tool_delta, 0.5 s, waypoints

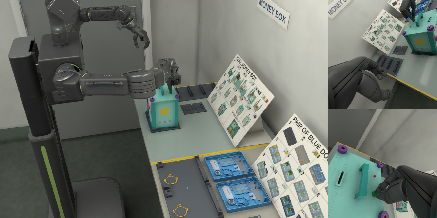R 20 896 1434, 1 100 0, 31 0 95, 0, tips 13 33 104, 17 42 105, 6 37 56, -9 35 50, -18 34 45. L -138 826 1765, 1 100 0, -96 1 29, 30, tips 13 -18 104, 20 -60 105, 5 -60 105, -8 -34 56, -18 -33 50. Base. Camera 1092, -1 58 82, 100 2 0

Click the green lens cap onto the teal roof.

R502500514501501500500t501512496i499487495m500500498r500501497l500501497 L499499501500500500500t500500500m500499500r500500500l500500500 B500500500
